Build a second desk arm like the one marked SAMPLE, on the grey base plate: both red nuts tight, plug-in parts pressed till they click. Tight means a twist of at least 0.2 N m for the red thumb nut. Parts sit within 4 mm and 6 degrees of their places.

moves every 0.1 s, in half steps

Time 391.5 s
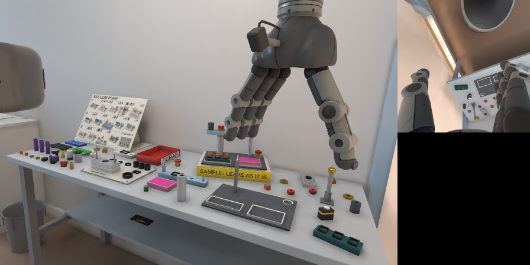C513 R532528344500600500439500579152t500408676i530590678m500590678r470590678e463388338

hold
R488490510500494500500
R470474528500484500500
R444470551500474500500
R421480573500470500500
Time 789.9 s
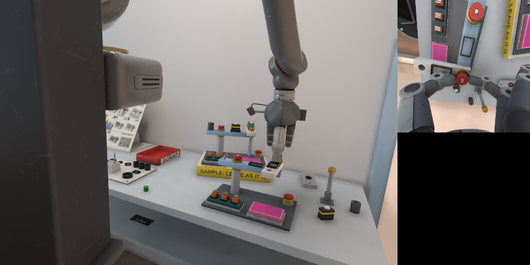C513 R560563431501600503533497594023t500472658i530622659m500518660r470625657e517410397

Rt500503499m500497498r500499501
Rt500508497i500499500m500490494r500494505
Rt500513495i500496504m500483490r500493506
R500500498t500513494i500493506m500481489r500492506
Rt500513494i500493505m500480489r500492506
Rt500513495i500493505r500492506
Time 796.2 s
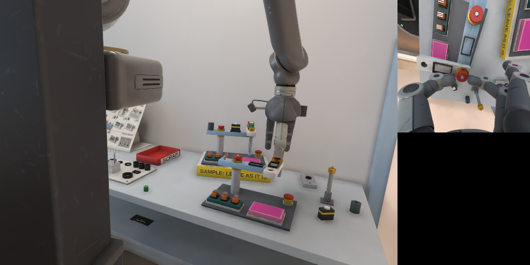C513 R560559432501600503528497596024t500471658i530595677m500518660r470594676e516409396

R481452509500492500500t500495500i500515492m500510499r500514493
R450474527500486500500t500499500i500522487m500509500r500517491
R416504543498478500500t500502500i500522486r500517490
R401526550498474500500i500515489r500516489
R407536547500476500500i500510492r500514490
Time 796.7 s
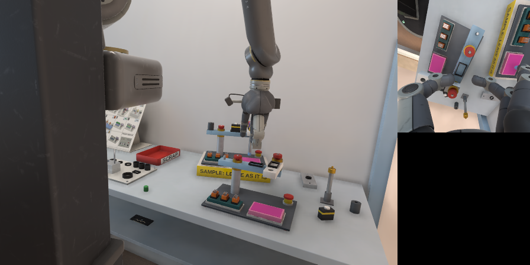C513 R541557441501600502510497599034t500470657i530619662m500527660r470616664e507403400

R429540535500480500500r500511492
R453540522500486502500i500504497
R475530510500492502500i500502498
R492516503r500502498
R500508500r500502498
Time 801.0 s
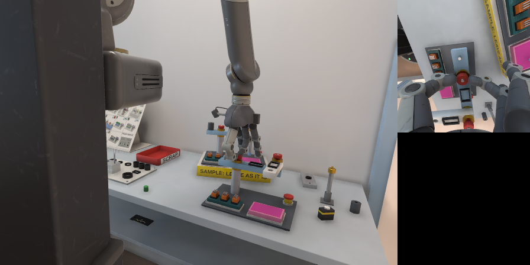C513 R532569446502600502560498580022t500473658i530594676m500519661r470599675e502409416

R502488500t500496500m500503499
R500480500t500491501i500514493m500511499r500513493
R498474500t500495500i500517491m500509500r500516490
R500474500t500498500i500517490m500506500r500516489
R500484500t500501499i500516489r500512491
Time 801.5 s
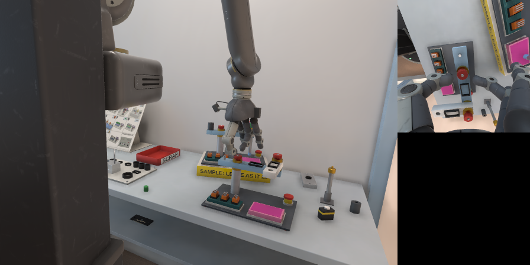C513 R532563445502600502560497580039t500467658i530610668m500529660r470613666e499406413

Ri500514490r500511492
R500500500t500501500i500510492
Ri500505495r500503497
Rr500501498
Rt500494508m500507507r500503497
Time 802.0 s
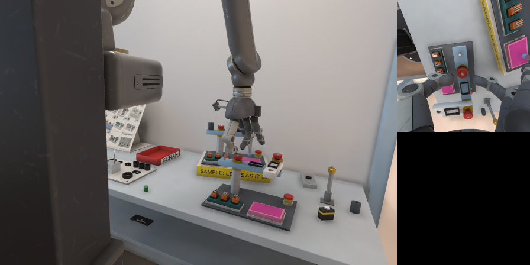C513 R532562446502600502560498580038t500468658i530623658m500529660r470622660e499405413

Rt500475519m500526517r500503497
Rt500456519i500501500m500547518r500503497
Rt500449511m500551510r500503497
Rt500466503r500503497
Rt500482499m500517498r500503497
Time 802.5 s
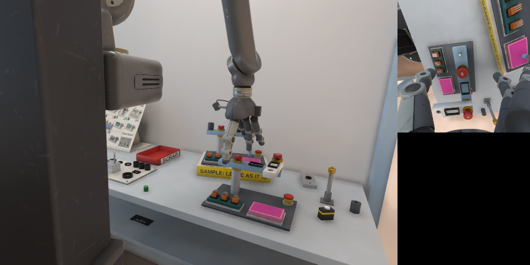C513 R532563446502600502560498580146t500417678i530625657m500586679r470619662e499405413

Rt500491497
Rr500503497
R502496498t500500498m500496500r500507494
R508474490t500510499m500488500
R520454476502500500500t500511500m500488500
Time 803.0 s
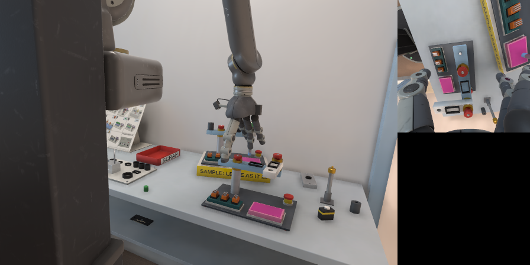C513 R533560445502600502560498580149t500413676i530625657m500585679r470621661e499404411

R545450454t500511500m500489500
R572460437t500508500m500489500
R595472439502500500500t500507500m500489500
R605480449t500506499m500489499
R607486463500502500500t500506499m500489499
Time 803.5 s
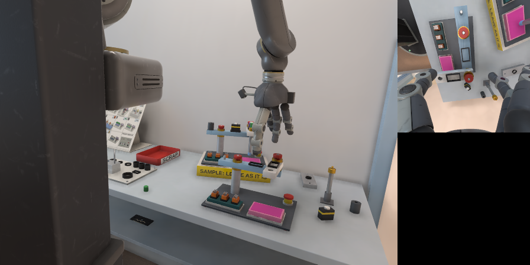C513 R554550430502600504560496580117t500426676i530625657m500567678r470624658e505400397

R611492472500502498500t500507500m500488500
R616498480t500508500m500487500
R617502485t500509500m500487501
R616508490502500498500t500509500m500488500
R614516492t500509500m500488500
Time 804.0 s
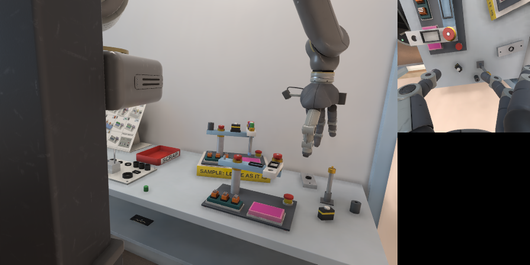C513 R586550425503600504560495580088t500437676i530625657m500549678r470624658e520412393

R613524494t500509500m500488500
R611534497502502498500t500509500m500488500
R603552498t500510500m500488500
R589570500t500511500m500495500
R567590500t500511500m500495500
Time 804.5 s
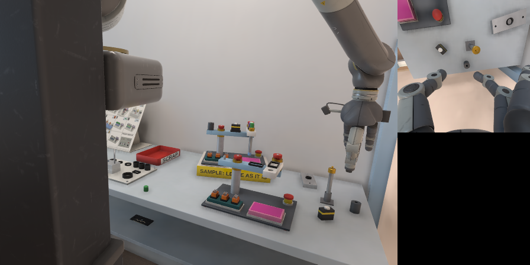C513 R616562424502600504561495579059t500450676i530625657m500532678r470624658e536439393

R547600500503500495500t500512500m500498500
R524590500t500512500
R509568503t500508500
R503542504t500505499i500499501m500491498r500499500
R500522502t500504500i500500499m500499500r500501499
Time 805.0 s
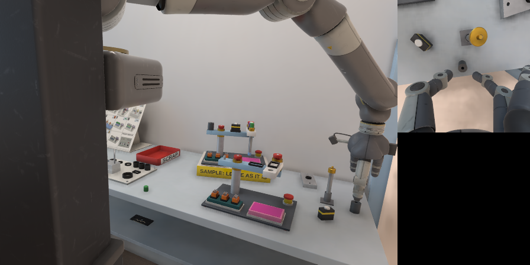C513 R623583424503600505561494579042t500463676i530624657m500529678r470623658e542460393

R500508500t500505499i500499500m500496499r500501499
R500504500t500504500i500501499m500504501
Rr500504496
R498500502i500503497
Ri500504496
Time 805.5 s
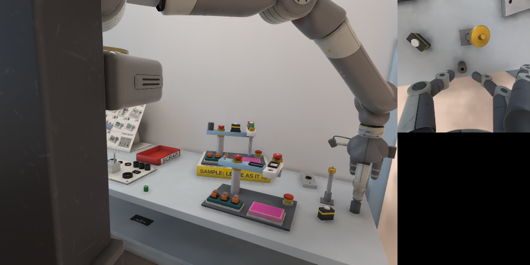C513 R623584424504600506561493579038t500468676i530622660m500529678r470622660e542461393

Ri500504496r500504496
Rr500503497
hold
R500502500
R500518500498500500500
R498534500r500503497
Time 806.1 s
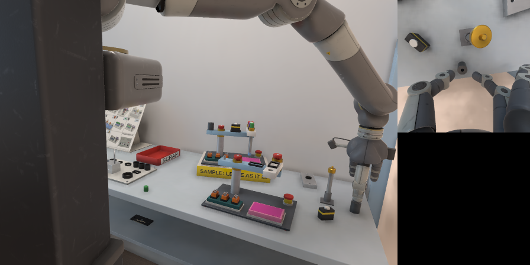C513 R623587424504600505561494579038t500468676i530621660m500530678r470621660e542463394

R498540500
R500534500t500503500i500503497m500498500r500504496
R498526500t500503499m500495498r500504496
R500518502t500503500m500498500r500505496
Rt500503499i500503497m500494499r500504496
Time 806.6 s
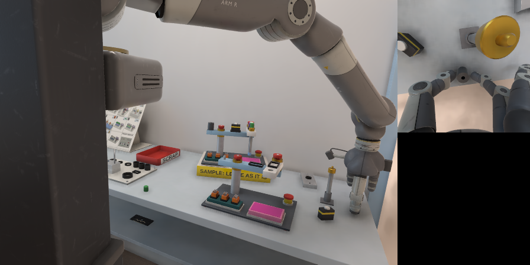C513 R623595424504600505561494579033t500470675i530620661m500527677r470620661e542471394

R500502500t500499501i500504496m500501501r500505496
Rt500504499i500503497m500495499r500503497
Rt500502501i500505496m500498501r500504496
Rt500504500m500496500
Rt500504501m500497501
Rt500505500m500495500
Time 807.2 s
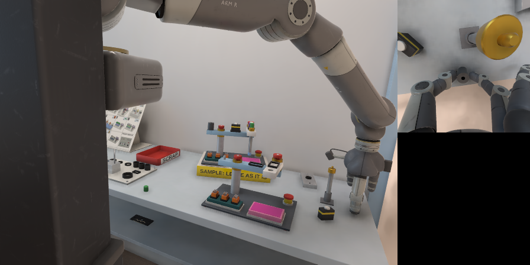C513 R623595424504600505561494579024t500474676i530622659m500522678r470620661e542471394

Rt500499500
R500498500t500504499m500495498
R500492500t500512496i500499501m500484493r500502499
R500480500t500520493i500495504m500473488r500498502
R500456500t500522491i500491507m500470486r500494505
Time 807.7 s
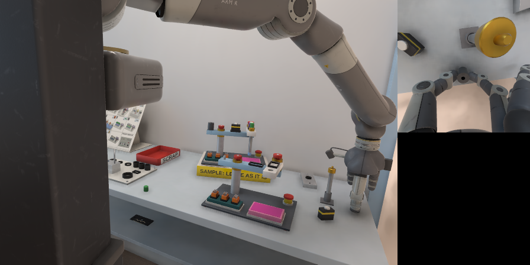C513 R623593424504600505561494579019t500476676i530621660m500519677r470620661e542469394

R498442500i500491507r500492506
R500458500i500492506m500470486r500492506
R500486500i500492505r500494505
Ri500492505r500493504
Ri500493504r500496503
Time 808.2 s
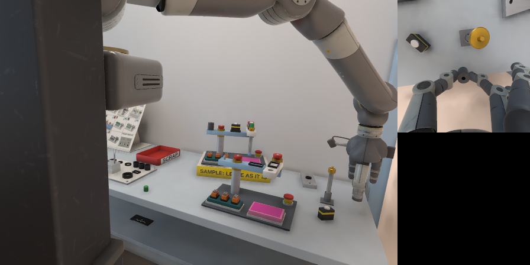C513 R623585424504600505561494579018t500477675i530608670m500519677r470610669e541462394

R498492498i500492504
R498468500
R496438501i500494503
R487410504i500494503
R475396506500498502500e479408494
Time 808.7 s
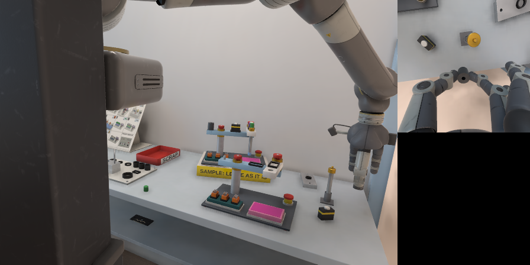C513 R622575424504600505561493579018t500477675i530599674m500519677r470607671e539450394

R453396512e468396493
R432410516498498502500e455392500
R410430522498498502500
R399448526498498502500
R393464529498496502500
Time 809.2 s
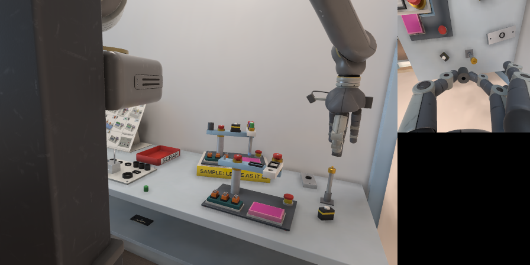C513 R601550430504600505559493581018t500477675i530595676m500519677r470607671e527421394

R389474528
R385482528498498502500
R386486530498498502500
R386490530498498502500
R387494528500496502500
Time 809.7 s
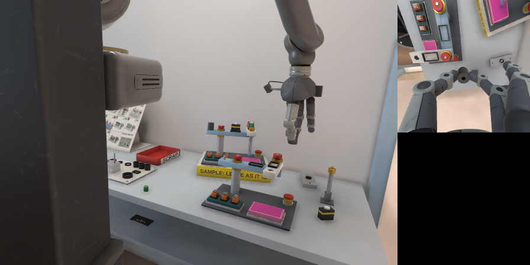C513 R573545437504600505557494582018t500477675i530595676m500519677r470607671e510404398

R387498528
R387502528498498502500
R387506530498498502500
R387510530498496502500
R391520527
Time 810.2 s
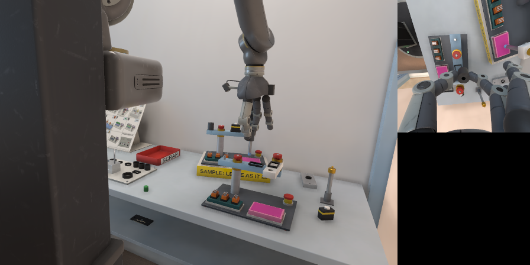C513 R538547446503600504554494584018t500477675i530595676m500519677r470607671e495396403

R401534524500498502500
R432546518500498502500
R467550508500498502500
R490538502
R498520500
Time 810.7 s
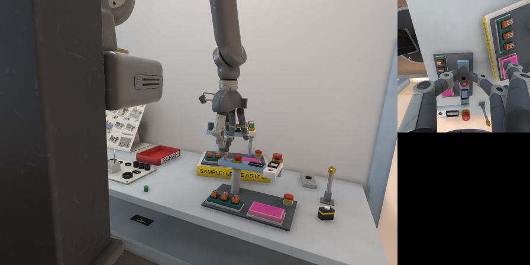C513 R522557450502600504553495585018t500477675i530595676m500519677r470607671e493400412

R500508500
hold
hold
hold
hold
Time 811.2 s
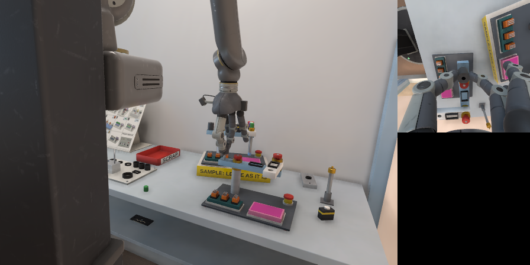C513 R522559450502600505553495585018t500477675i530595676m500519677r470607671e494401413

hold
R500504500
R502508502
R502510502
R500510500
R500510500
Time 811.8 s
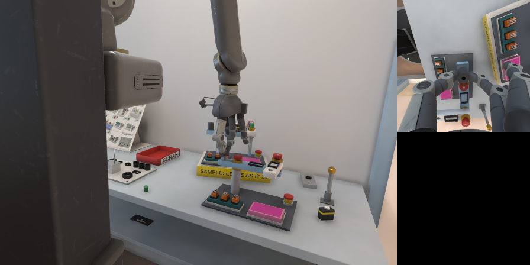C513 R522561450502600505553495585018t500477675i530595676m500519677r470607671e495403414

R500510500500500498500
R500510500
R500510500
R500510500
R500510500
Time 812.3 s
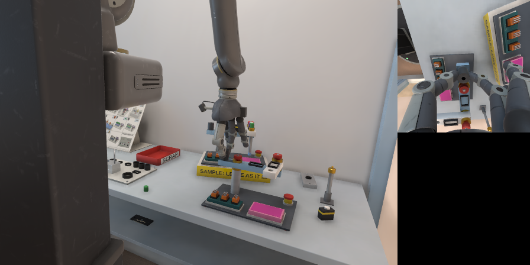C513 R522565450503600504553495585018t500477675i530595676m500519677r470607671e496405416

R500508500
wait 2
Rt500513495m500480492
R500502500t500503499m500495499
Rt500499500m500501500
R500500500t500498500m500502500
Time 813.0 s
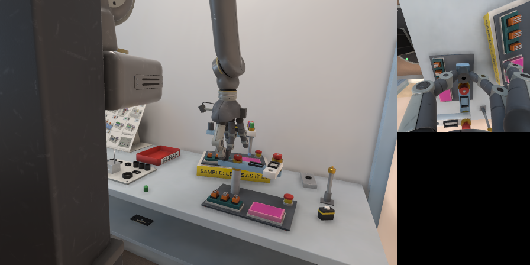C513 R522565450503600504553495585021t500476675i530595676m500520678r470607671e496405416

R500492500t500497500m500503500
R500478500t500500499m500499500
R504458497500498500500t500497500m500502500
R515442491500494500500t500498500
R546442474500484502500i500508496m500504500r500505497
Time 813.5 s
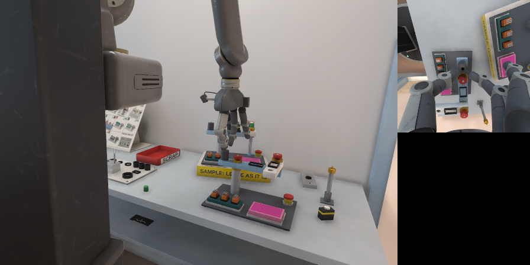C513 R524556449503600505551494586026t500473675i530595676m500523678r470607671e493399411

R580452457500474502500i500517491r500511492
R600470448500472502500i500520488
R606486445500474500500i500516489r500507495
R604496445500474500500i500512491m500501500r500505495
R604500445502476500500i500509492r500506495
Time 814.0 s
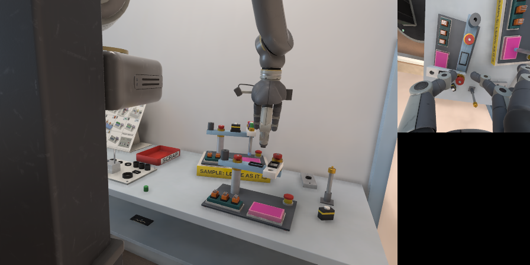C513 R553549434501600506525494597030t500472675i530620661m500526678r470618663e506399394

R606508445502476500500i500506495r500507494
R606512445500476500500
R602520445500476498500i500502498r500502498
R598532448502476498500i500501499
R591550451502476498500r500502498
